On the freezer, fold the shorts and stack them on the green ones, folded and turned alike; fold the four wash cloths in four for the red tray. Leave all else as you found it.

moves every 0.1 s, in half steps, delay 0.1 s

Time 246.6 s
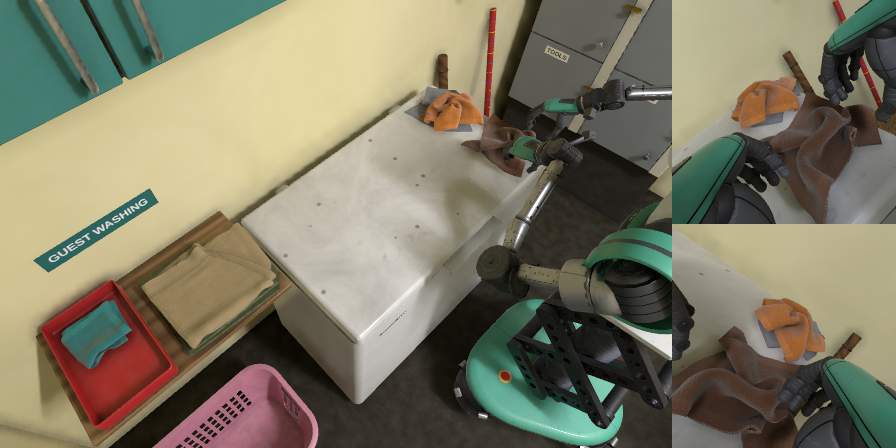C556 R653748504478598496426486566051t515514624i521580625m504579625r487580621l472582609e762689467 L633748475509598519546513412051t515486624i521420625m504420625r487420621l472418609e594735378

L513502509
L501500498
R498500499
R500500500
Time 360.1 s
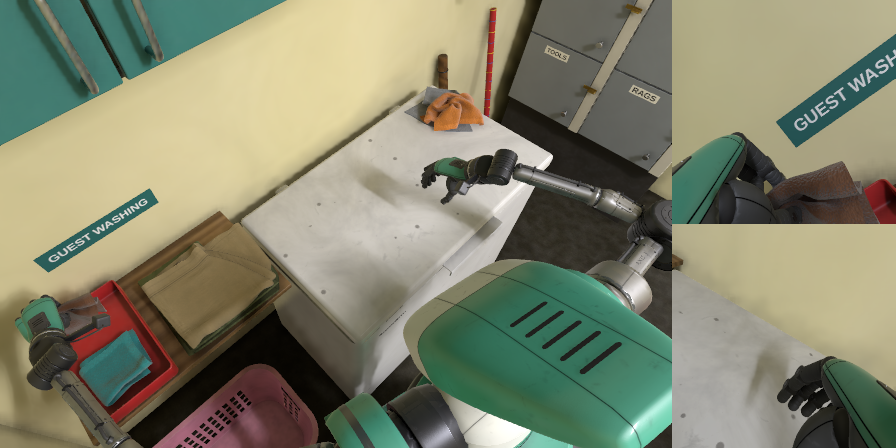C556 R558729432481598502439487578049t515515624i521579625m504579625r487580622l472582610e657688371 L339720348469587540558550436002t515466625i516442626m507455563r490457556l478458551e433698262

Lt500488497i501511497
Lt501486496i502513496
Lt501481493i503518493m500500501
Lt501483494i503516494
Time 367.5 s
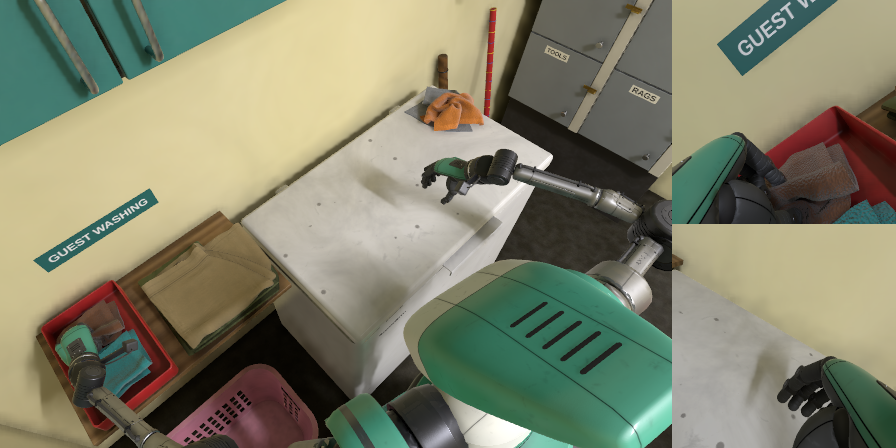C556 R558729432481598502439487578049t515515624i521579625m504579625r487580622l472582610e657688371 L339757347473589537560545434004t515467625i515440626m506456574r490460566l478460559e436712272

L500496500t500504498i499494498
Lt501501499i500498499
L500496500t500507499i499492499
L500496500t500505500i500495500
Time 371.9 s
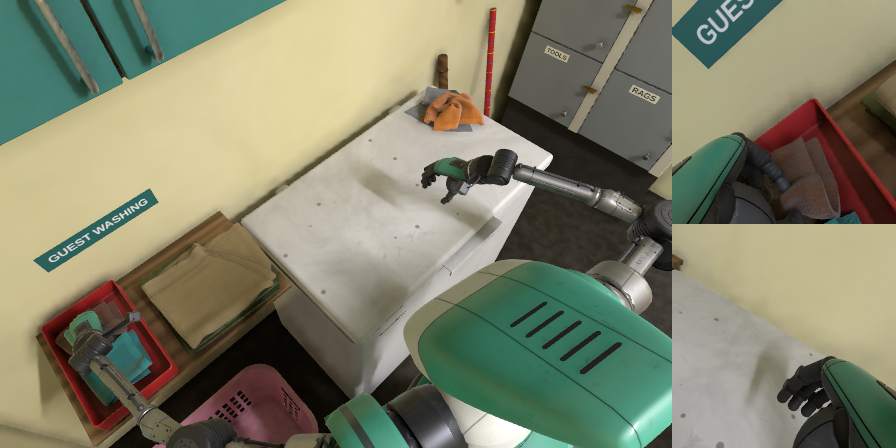C556 R558729432481598502439487578049t515515624i521579625m504579625r487580622l472582610e657688371 L344757351485598514569521431000t516464621i517443622m506456572r491460563l479460557e435707278

Lt501486496i502513496m500500497r500500497l500500498
L500500500t500492499i501507499m500500497l500500498
Lt501494499i501506499r500500498
L500502500t500498499i500503499m500501500r499500500l501500500
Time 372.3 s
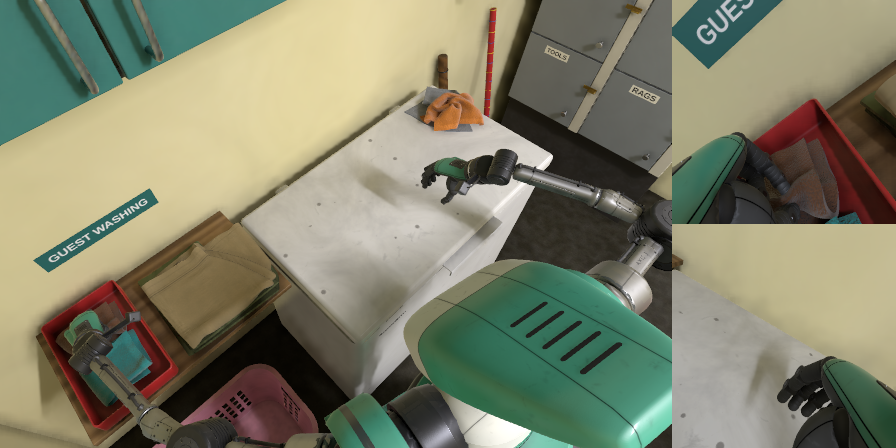C556 R558729432481598502439487578049t515515624i521579625m504579625r487580622l472582610e657688371 L344757351485598515569521431000t516464622i516442624m506456568r491460560l479460554e435707278

Lt499505501i499496501m500501503r499500503l500500503
Lt499510502i498491502m500502504r500500504
Lt500510502i499490502r500501503l500500503
Lt500507501i499492501m500500502r500500502
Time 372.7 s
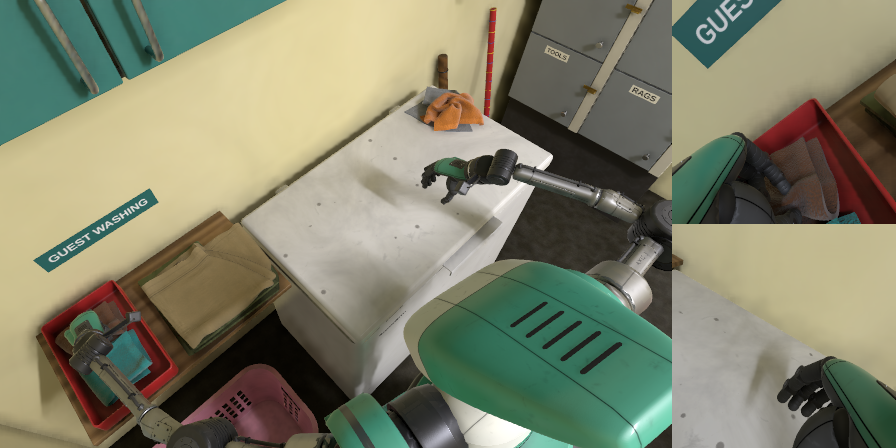C556 R558729432481598502439487578049t514515624i521579625m504579625r487580622l472582610e657688371 L344757351485598514569521431011t515472624i515434625m506458572r490460564l479460557e435707278

Lt500503500i500495500r500500502l500500502
L500500500i500499500m500499501
Lt500497500i500504500m500498502r500499501
Lt501487497i502513497m500499500r500499500
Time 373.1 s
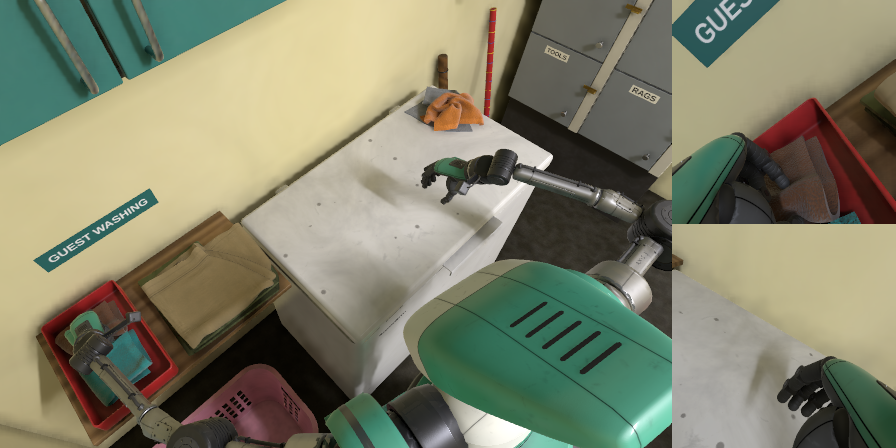C556 R558729432481598502439487578049t514515624i521579625m504579625r487580622l472582610e657688371 L344758351485598514569521431015t515474624i515431626m506457573r490460566l478460559e436707278

L500500500t503472491i504527490m500499498r500500498l501500498
Lt504465485i506534484m500500497r500500497
Lt502477491i503522490m500500497r500500497l501500497
Lt502477490i504523489m500500497r500500497
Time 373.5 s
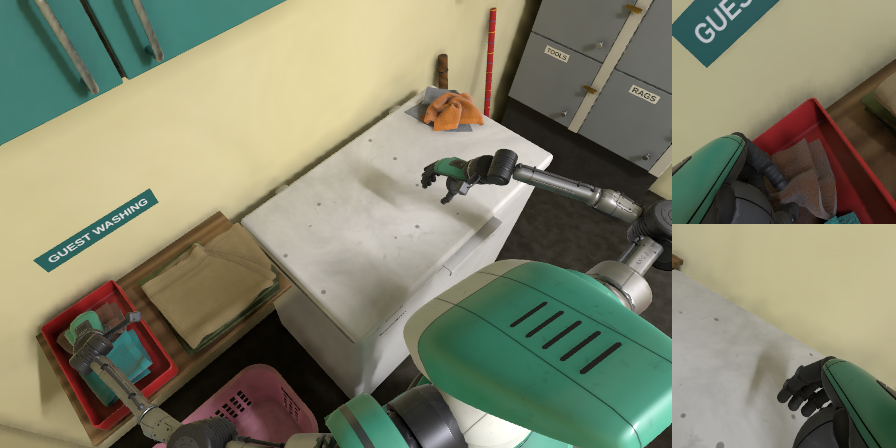C556 R558729432481598502439487578049t515515624i521579625m504579625r487580622l472582610e657688371 L344758351485598514569521431000t516462622i517441623m507456571r490460563l479460557e436707278

L500500500t502475489i503525488m500500497r500500497l500500498
Lt501472485i500529484m500500497r500500497l500500498
Lt504467482i505534481m500500497r500500497l500500498
L500500500m500500497r500499497l500499498
Lt505466481i507535479m500500497l500499498
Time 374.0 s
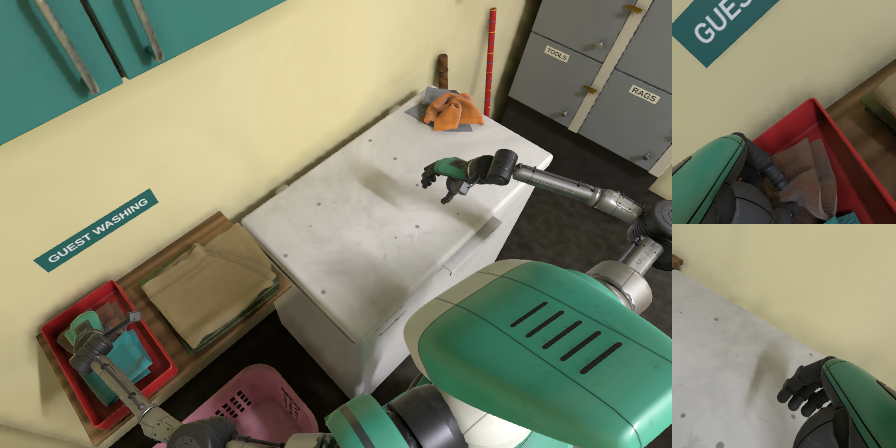C556 R558729432481598502439487578049t515515624i521579625m504579625r487580622l472582610e657688371 L344758351485598514569521431000t515461622i516441624m507456565r491460558l479460553e436707278

Lt505465480i507536478l500499498
Lm500499498r499499498l500499498
Li508537478
L500500500m500499499r500499499
Lr500498499
Lt506465480
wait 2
L497492501
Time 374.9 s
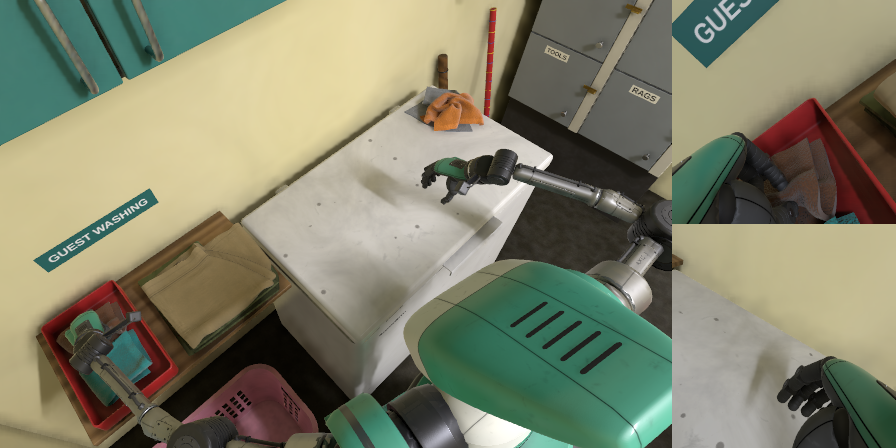C556 R558729432481598502439487578049t515515624i521579625m504579625r487580622l472582610e657688371 L344758351485598514569521431000t515460622i516441624m507455563r490457556l478458551e436707279

L494482499
L492476498
L491474495
L491474495
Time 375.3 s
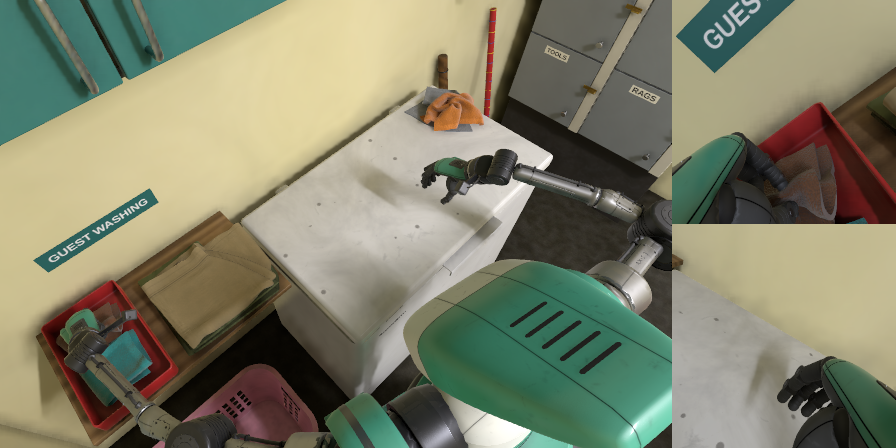C556 R558729432481598502439487578049t514515624i521579625m504579625r487580622l472582610e657688371 L343753350485598515569521431000t515460622i516441624m507455563r490457556l478458551e435705279

L489476496
L488476497502500501500
L488474497
L487474494502500504500
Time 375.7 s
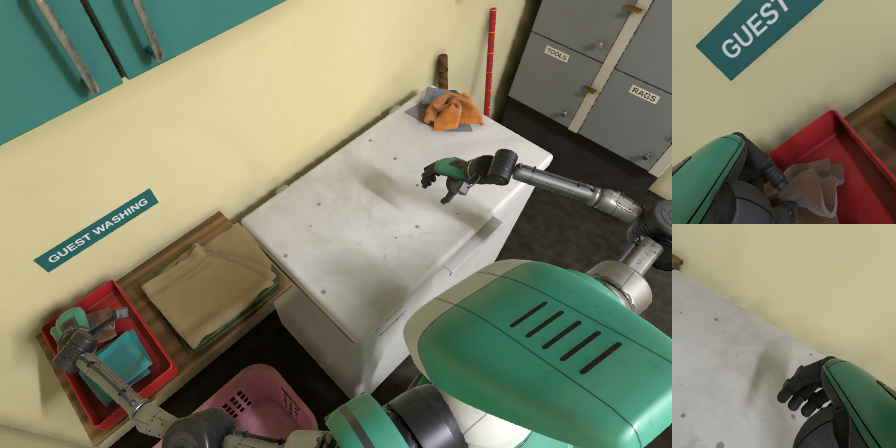C556 R558729432481598502439487578049t515515624i521579625m504579625r487580622l472582610e657688371 L340748349485598515569522431000t515460622i516441624m507455563r490457556l478458551e435702281

L487474494504500505500
L485474493506500506500
L485476493506500506500
L490484497
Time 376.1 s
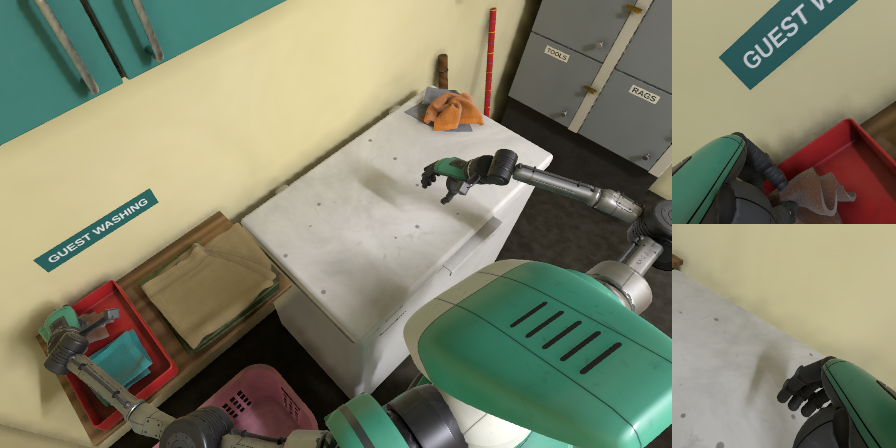C556 R558729432481598502439487578049t515515624i521579625m504579625r487580622l472582610e657688371 L337743348481596519568527432000t515460622i516441624m507455563r490457556l478458551e434701281

hold
hold
hold
hold
L503470499503502502500e494490480
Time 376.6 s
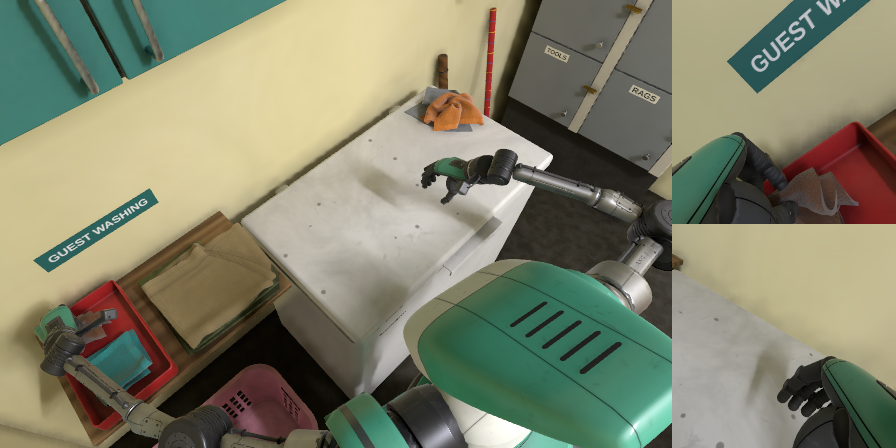C556 R558729432481598502439487578049t515515624i521579625m504579625r487580622l472582610e657688371 L337742348481596519568527432000t515460622i516441624m507455563r490457556l478458551e434701281

L503438499
L505426496502502504500
L508432498502504504500
L508440498503504502500
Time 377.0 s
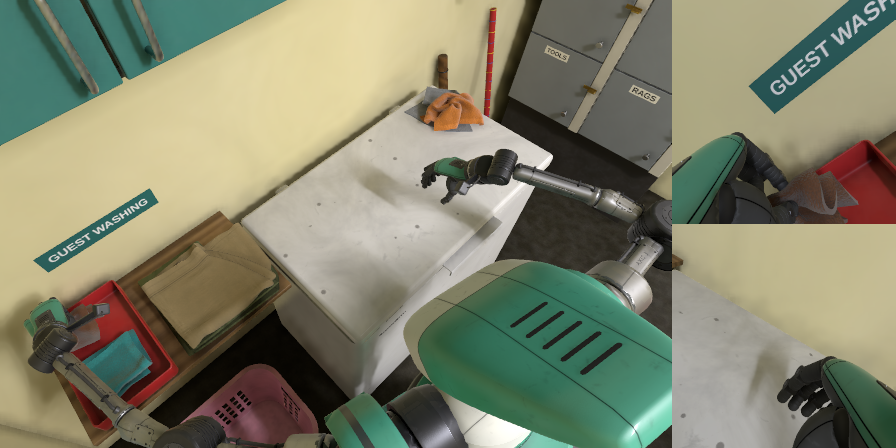C556 R558729432481598502439487578049t514515624i521579625m504579625r487580622l472582610e657688371 L338729348478595522566531431000t515460622i516440624m507455563r490457556l478458551e433697275

L511446502502504501500
R498498499499500502500 L520450502500504500500
R497494498497500505500 L529454506501506498500
R495490497495502509500 L544458508499506497500
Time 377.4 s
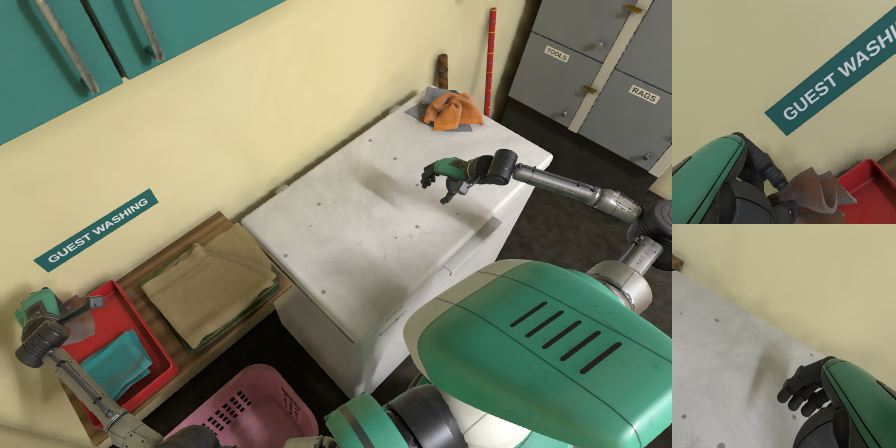C556 R558728432480598501440487579049t515515624i521579625m504579625r487580622l472582610e657687371 L342718349479595523564531429000t515460622i516440624m507455563r490457556l478458551e432695270

R492486498491502511500 L562462514499508497500
R490484497489502514500 L575464519499510497500
R487484494488502516500 L583466522499510495500t505465480
R487484494488502516500 L589470523499508495500
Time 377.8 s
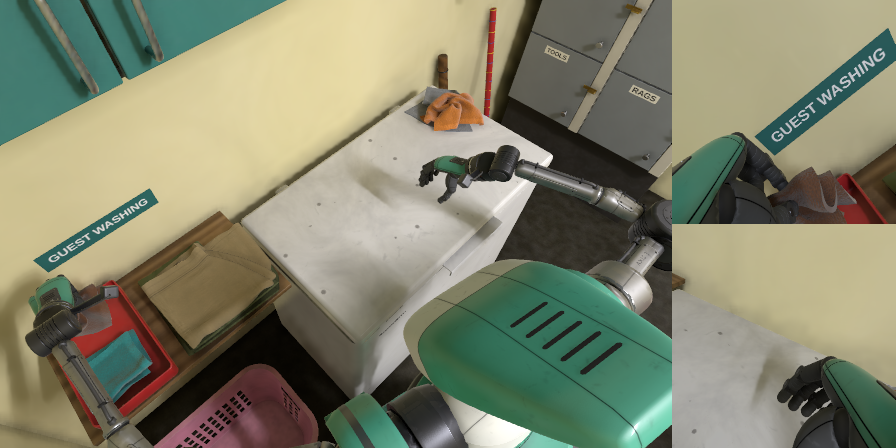C556 R555725431470595494442487580049t515515624i521579625m504579625r487580622l472582610e657687370 L357710353482596523560529425000t515460622i516440624m507455563r490457556l478458551e432694262

R485484493488502516500 L591472524499508495500e501486471
R485486493488502516500 L589474526499510495500i508539477
R485486493489502514500 L585476526500510493500
R485490493490502513500 L581482525499508495500
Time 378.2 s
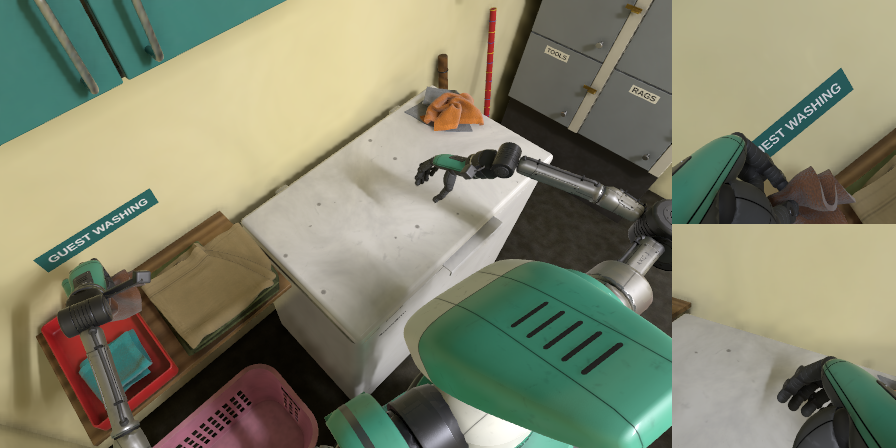C556 R552722429459590486445488582049t515515624i521579625m504579625r487580622l472582610e657687371 L376705358487596524556527422000t516460622i516440624m507455563r490457556l478458551e433692257

R484490495492502514500i500499500m500499500r500499500l501499500 L576482525499506495500i508539477
R483492494492502514500 L578482526499506495500t505465479
R483492494491502511500t501501500i500500501 L577480528500508496500
R481492493491502511500i500499500l500499500 L577480528500508496500
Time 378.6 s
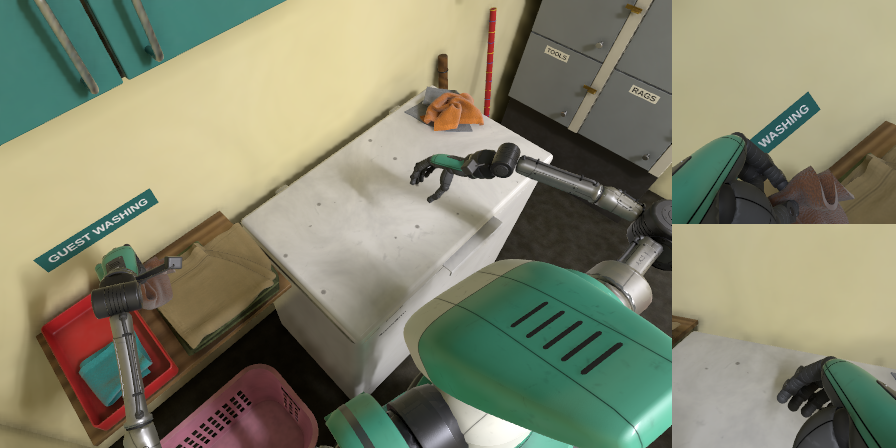C556 R548720428451585481447488584048t515515624i521578626m504578625r487579622l473581610e656688371 L392701364490597524553525419000t516460622i516440624m507455563r490457556l478458551e433692257

R481492493491502511500r500499500 L578482526501506494500
R480492495490500513500t500501500m500499500 L580484527501506494500
R478492494492500514500l500499500 L578484529500508496500
R478494494493502512500 L578484529500508496500e497496524
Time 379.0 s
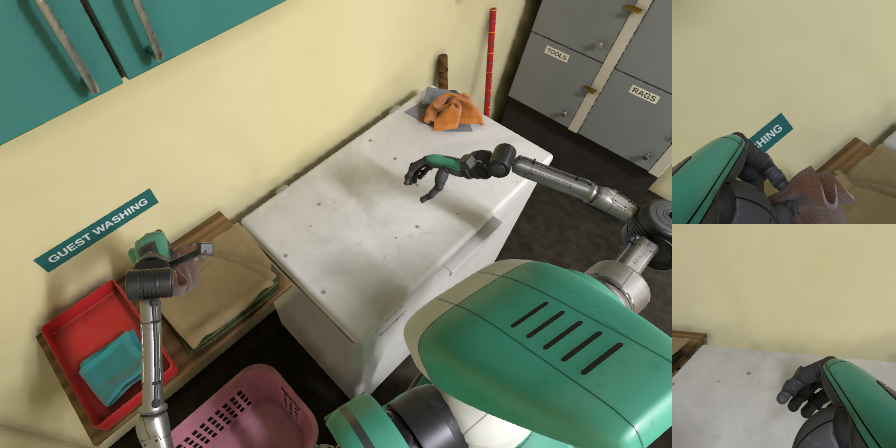C556 R543718426443579476449489585046t515516624i521577625m504577625r487578622l473580610e655690373 L409697370495597525550524417000t516460622i516440624m507455563r490457556l478458551e432692261

R478494494491502511500r500499500l500499500 L580486530499506495500e497496524
R476494493491500511500t500505500i500497500m500498500 L580486530501506494500
R474492493493500512500t500502500i500498500r500498500 L582486531501506494500
R474494493493502512500t500507499i500497499m500498499r500499500l500499500 L582488531501506494500
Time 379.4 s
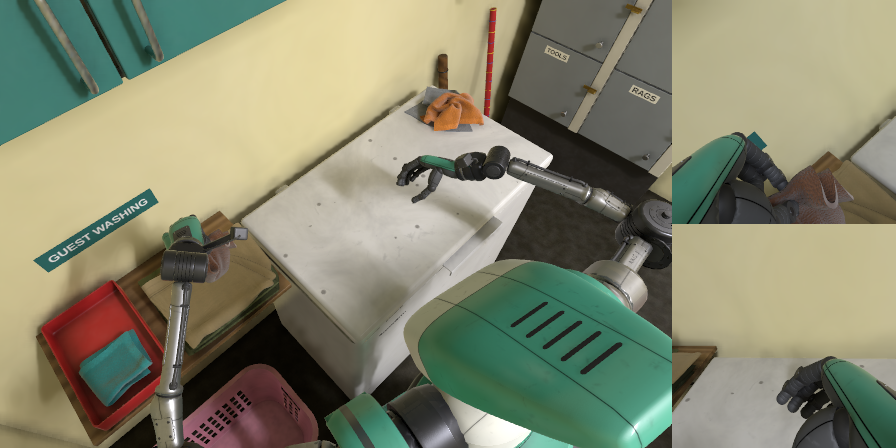C556 R537716425437572472450490586042t515519624i521575625m504576625r487577622l473579609e653692374 L427695376500597525547522415000t516460622i516440624m507455563r490457556l478458551e432692267

R475494494493502512500t500501500i500499500m500499500r500499500 L582490531500506496500
R474496493491500511500t500499500i500501500l500499500 L584490532501506494500
R472496492492500509500i500501500r500499500l500499500 L584492532501506494500
R470496491494500510500 L584494534501506494500
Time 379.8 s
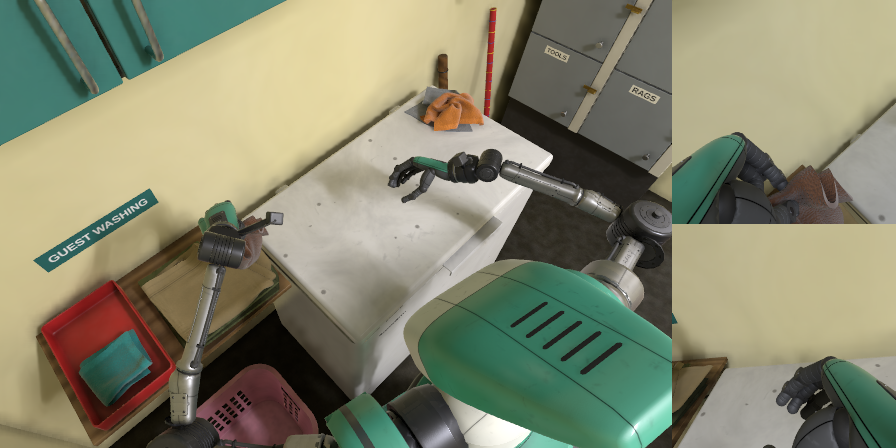C556 R531715423431565468451491587041t515519624i521575625m504575625r487576622l473578609e650696376 L445693383505596526545521413000t516460622i516440624m507455563r490457556l478458551e433693277

R470496491493502512500i500501500r500499500l500499500 L584494534501506494500
R469498493493502512500i500499501 L586496536501506494500e512496554
R472498492494500510500 L581498532503504495500
R483498494 L550498521502502497500
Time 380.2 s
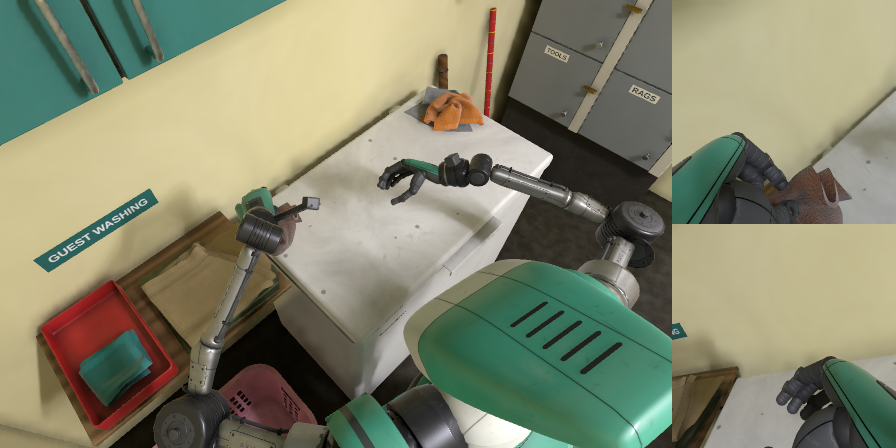C556 R525714422426558465452492588041t515519624i521575626m504575625r487575622l473577609e647699379 L463692391510596527542521412000t516460622i516440624m507455563r490457556l478458551e435693289

R494498499499500502500 L517500506
hold
hold
L500498500
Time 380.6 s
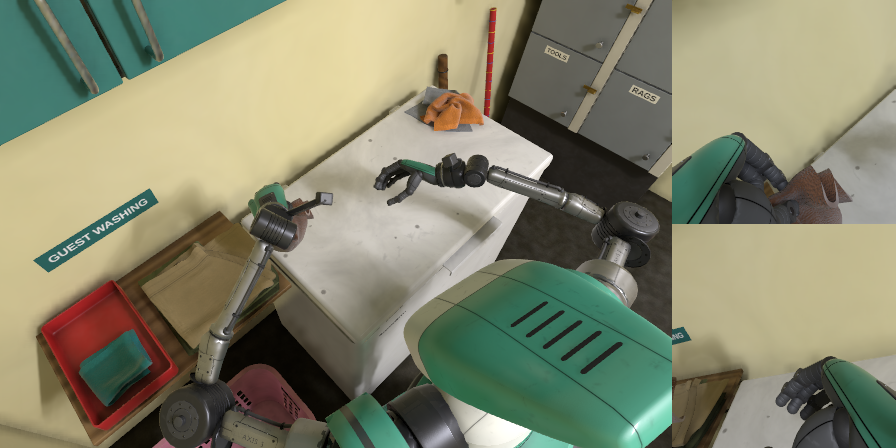C556 R524714422426557465452492588041t515519624i521574626m504575625r487575622l473577609e647700379 L465692392510596527542521412000t516460622i516440624m507455563r490457556l478458551e436693291

hold
R502500501
R502500501
hold
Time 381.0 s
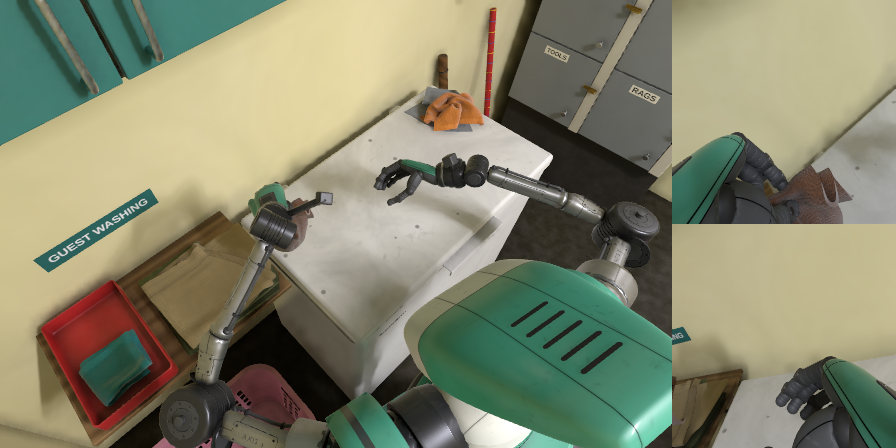C556 R524714422426557465452492588041t515519624i521574626m504575625r487575622l473577609e647700379 L466692392510596527542521412000t516460622i516440624m507455563r490457556l478458551e436693291

hold
hold
B500496501
B501490503
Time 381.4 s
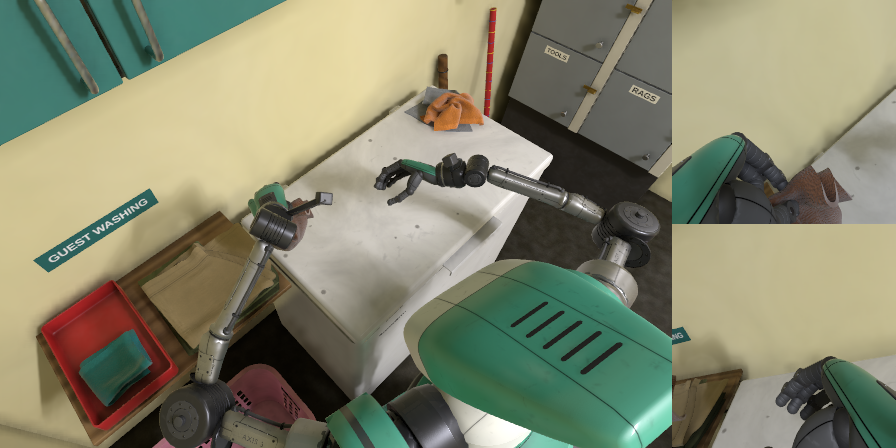C556 R524714422426557465452492588041t515519624i521574626m504575625r487575622l473577609e647700379 L466692392511596528542521412000t516460622i516440624m507455563r490457556l478458551e436693291

B501482505
B502474506
B503466508
B503460510
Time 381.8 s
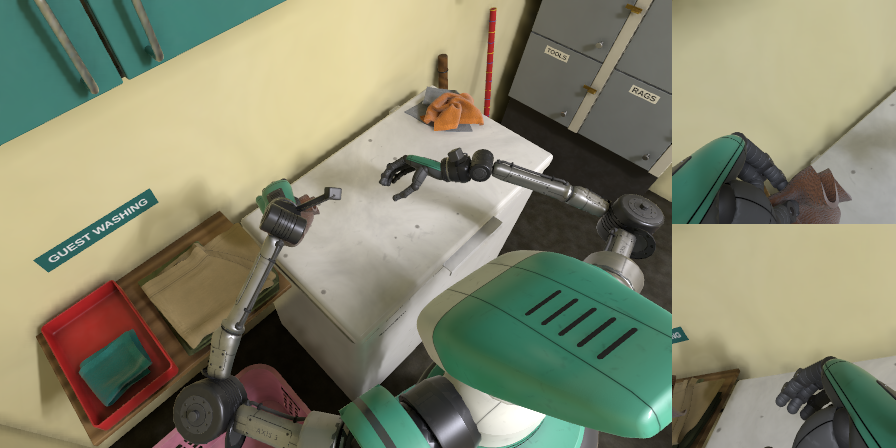C556 R530714427426557464451492587041t515519624i521574626m504575625r487575622l473577609e654700387 L472692396510595528544521413000t516460622i516440624m507455563r490457556l478458551e445693295

B503455512
B504450513
R503500499 B505445515
B505441516
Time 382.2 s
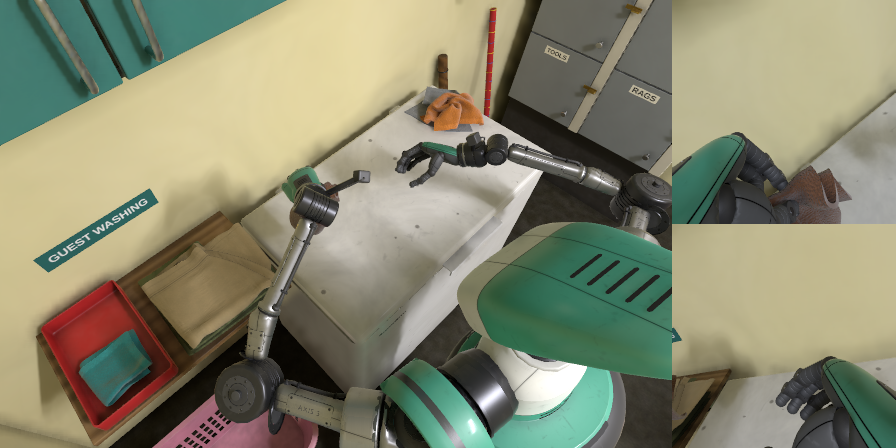C556 R542714438428557461447492585041t515519624i521574626m504575625r487575622l473577609e667700403 L485692405509596528547521414000t516460622i516440624m507455563r490457556l478458551e462693303

B505439516
B506437516
B506437516
B505437516
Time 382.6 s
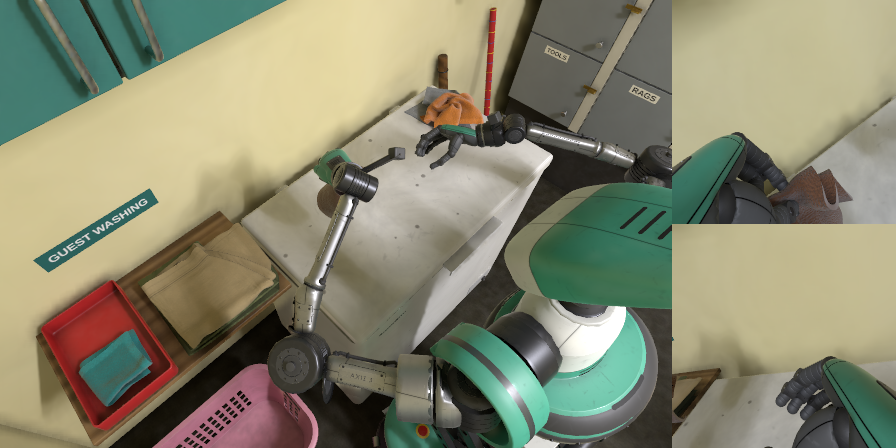C556 R557714454430557457443492582041t515519624i521574626m504575625r487575622l473577609e683700424 L502692418507596528551521417000t516460622i516440624m507455563r490457556l478458551e483693314

B505439516
B505441516
B505445515
B504449513
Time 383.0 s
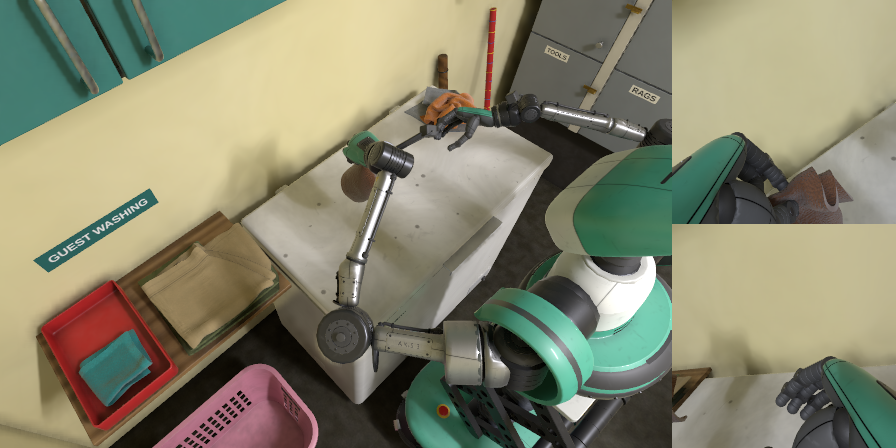C556 R570714469432557454440492579041t515519624i521574626m504575625r487575622l473577609e697700445 L516692431506596529555521419000t516460622i516440624m507455563r490457556l478458551e502693326

B504454512
B503460511
B503466509
B502473507
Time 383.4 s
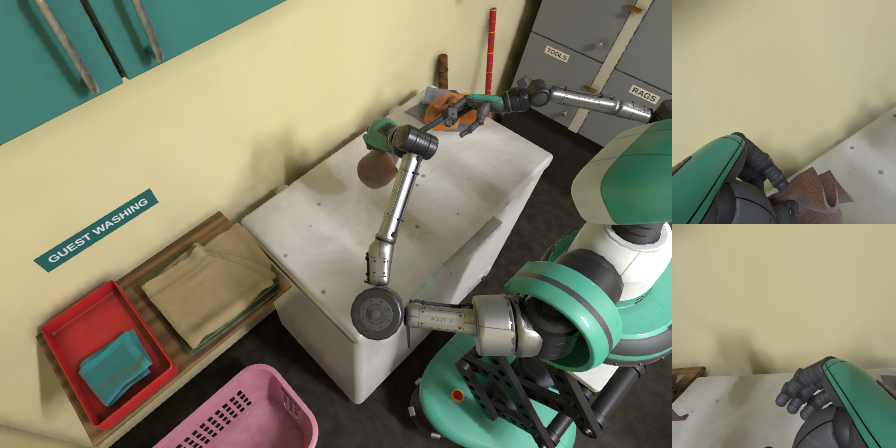C556 R578715480433557452437492577041t515519624i521574626m504575625r487575622l473577609e706700460 L526692440505596529558521421000t516460622i516440624m507455563r490457556l478458551e515693334

B501481505
B501489503
hold
hold
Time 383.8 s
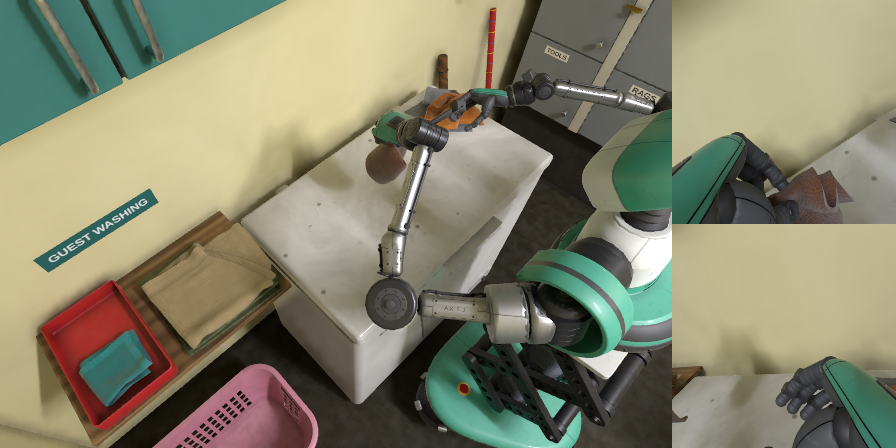C556 R581714484434557451436492577041t515519624i521574626m504575625r487575622l473577609e709700465 L529692443505596529559521422000t516460622i516440624m507455563r490457556l478458551e519693337

hold
hold
hold
hold
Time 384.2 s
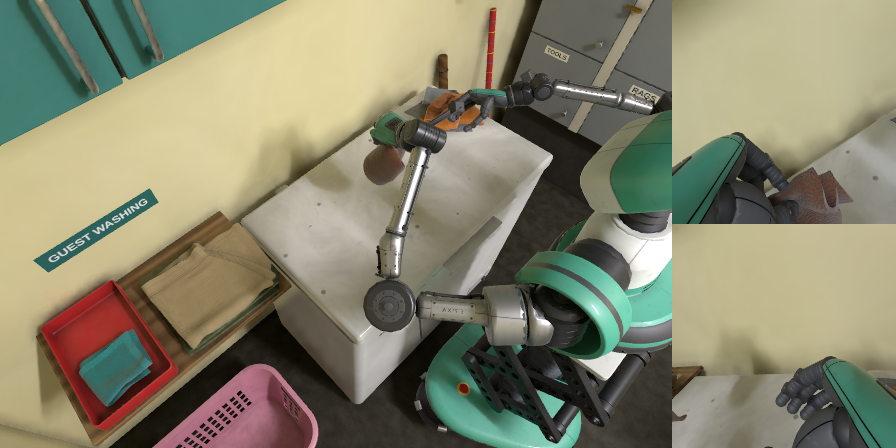C556 R580714483434557451436492577041t515519624i521574626m504575625r487575622l473577609e709700465 L529692442505596529559521422000t516460622i516440624m507455563r490457556l478458551e519693337

hold
hold
hold
hold
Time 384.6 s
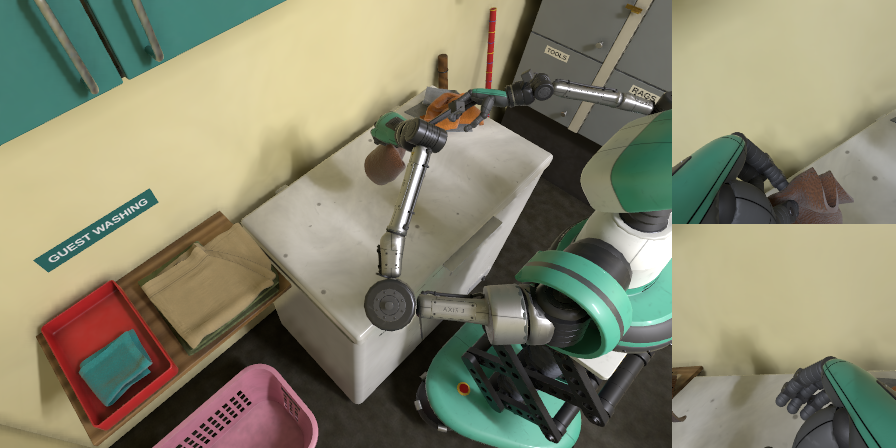C556 R580714483434557451436492577041t515519624i521574626m504575625r487575622l473577609e709700465 L529692442505596529559521422000t516460622i516440624m507455563r490457556l478458551e519693337

hold
hold
hold
hold
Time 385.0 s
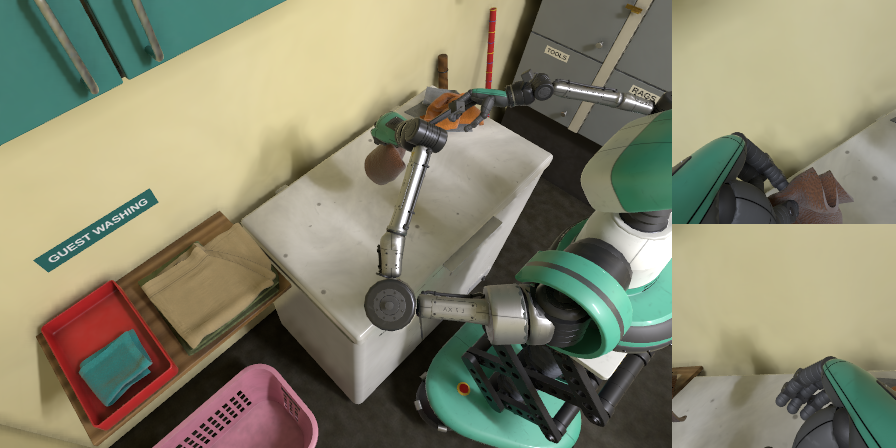C556 R581714483434557451436492577041t515519624i521574626m504575625r487575622l473577609e709700465 L529692443505596529559521422000t516460622i516440624m507455563r490457556l478458551e519693337

hold
hold
hold
R475508483496500504500i500501500
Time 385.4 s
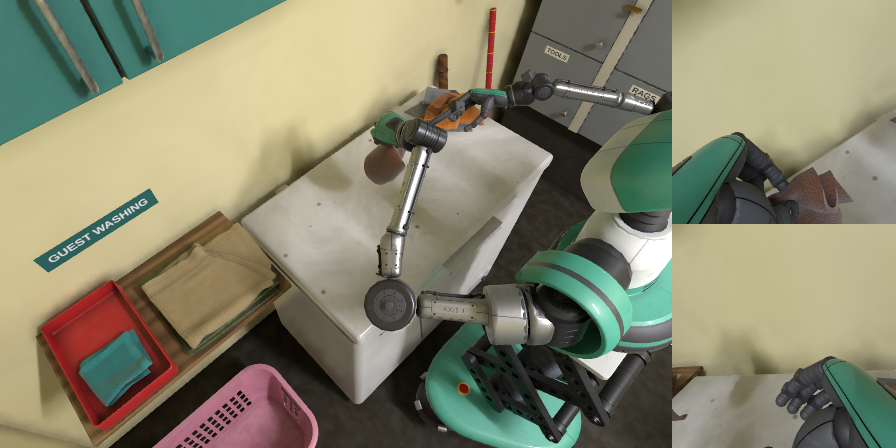C556 R580714483434557451436492577041t515519624i521574626m504575625r487575622l473577609e709700465 L529692442505596529559521422000t516460622i516440624m507455563r490457556l478458551e519693337

R447516466492500506500r500501500
R436520460490500508500
R437518462490502508500t500499500m500501500l500501500
R443518462490502508500
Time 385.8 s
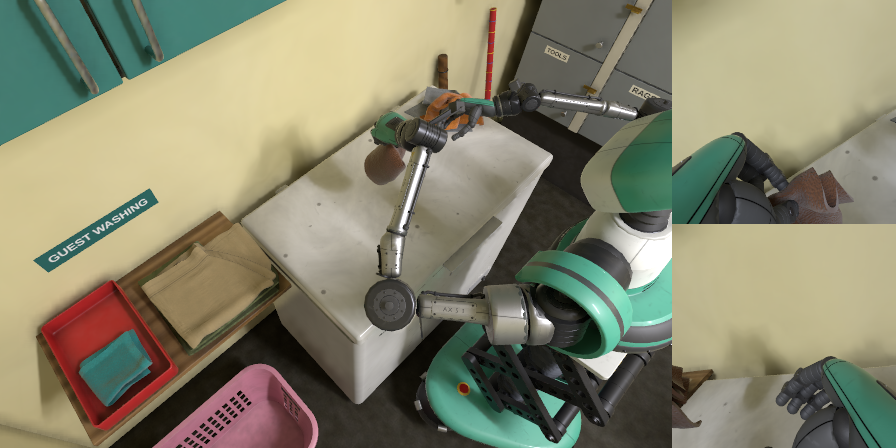C556 R568718476431550447437494577041t515519624i521575626m504575625r487576622l473578609e700707467 L529692443505596529559521422000t516460622i516440624m507455563r490457556l478458551e519693337

R445514463490502508500i500501500r500501500
R446516464492500506500t500499500m500501500l500501500
R447516466492500506500t500498500i500502500m500501500r500501500l500501500
R450514465493500507500
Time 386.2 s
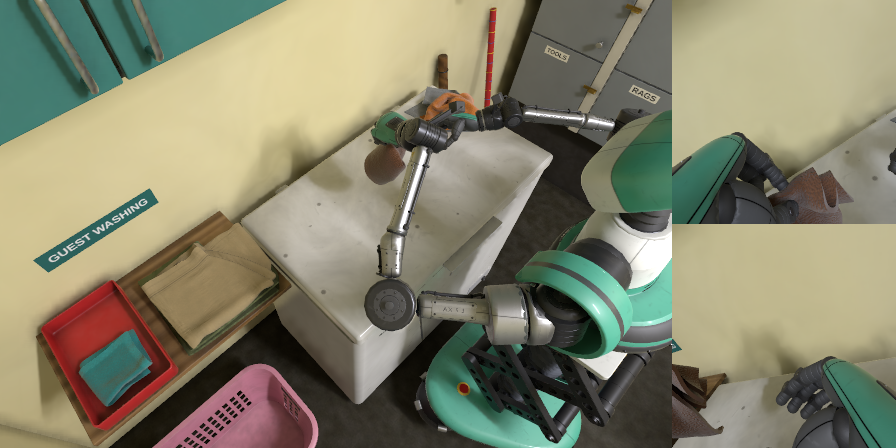C556 R556721468429543444437496577044t515518624i521576626m504576625r487577622l473579609e690716467 L529692442505596529559521422000t516460622i516440624m507455563r490457556l478458551e519693337

R450514465495500506500m500501500r500501500l500501500
R452514467493500505500
R455512467493500505500
R458512469496500504500e458524489
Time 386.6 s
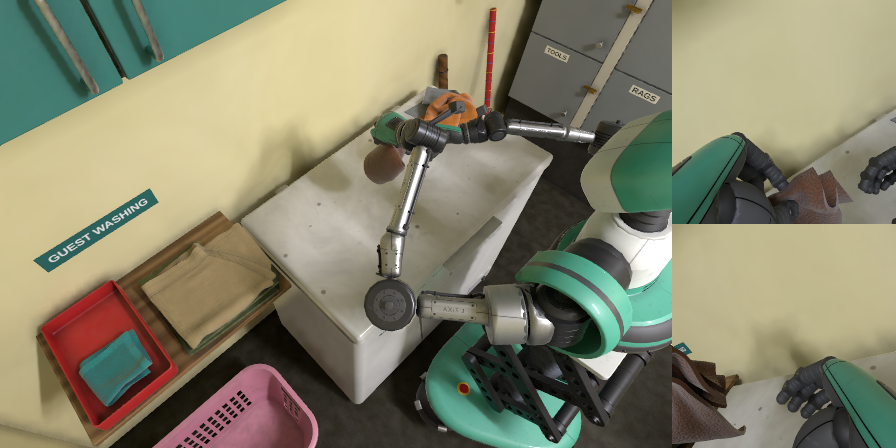C556 R546724460428537442437497577046t515516624i521577626m504577625r487578622l473580610e680723465 L529692442505596529559521422000t516460622i516440624m507455563r490457556l478458551e519693337

R458510469496500504500e460522488
R459508471e461524486
R462508471497500503500e461524483
R465510470496500504500e464522483
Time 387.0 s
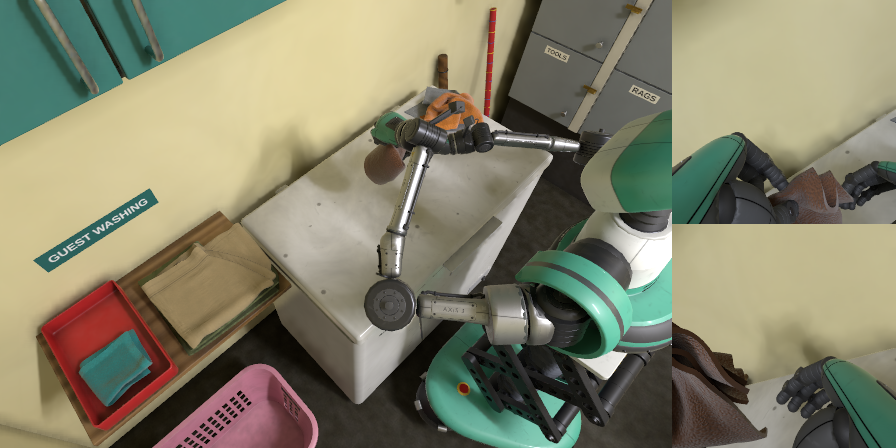C556 R537726454427534441436497577046t515516624i521577626m504577625r487578622l473580610e671728462 L529692442505596529559521422000t516460622i516440624m507455563r490457556l478458551e519693337

R466508472e465520482
R468508473497500503500
R471506476
R481504485499498501500
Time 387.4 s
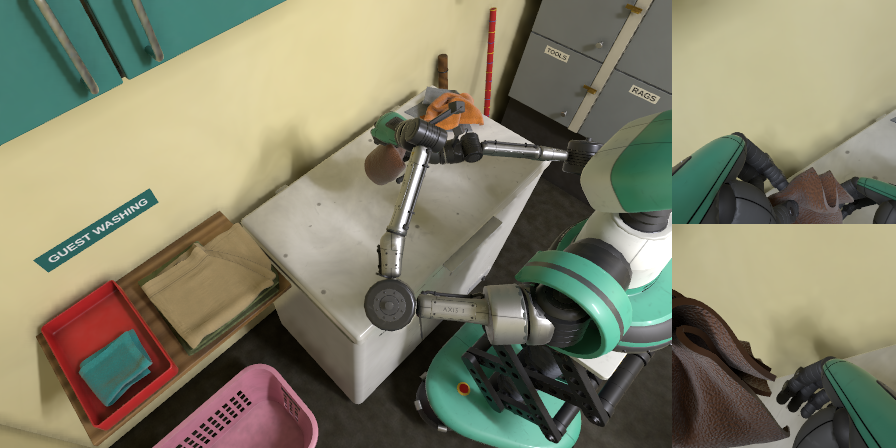C556 R530728449426531440436498577046t515516624i521577626m504577625r487578622l473580610e665731459 L529692442505596529559521422000t516460622i516440624m507455563r490457556l478458551e519693337

hold
R500498500500500500500
hold
hold
